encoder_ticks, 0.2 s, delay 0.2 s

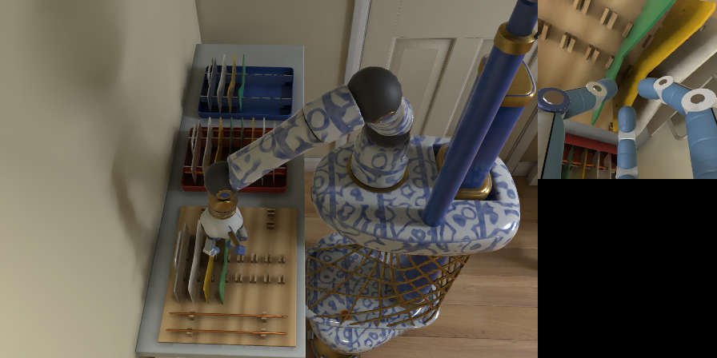R joints -71 33 -47 108 29 46 10, 448 246 126, 11 -1 -99, 99 1 11, 23, tips 0 -19 146, 17 10 147, -17 9 146. Torso joints 580. Base. Camera 295 820 1143, 4 -60 -80, -100 -4 -2
1237,2426,1508,3275,2375,2574,2158,23,0,-19,146,17,10,147,-17,9,146,580,0,0,2048

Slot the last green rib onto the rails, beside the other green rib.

1266,2464,1555,3290,2415,2518,2136,24,0,-20,146,17,10,147,-17,9,146,580,0,0,2048
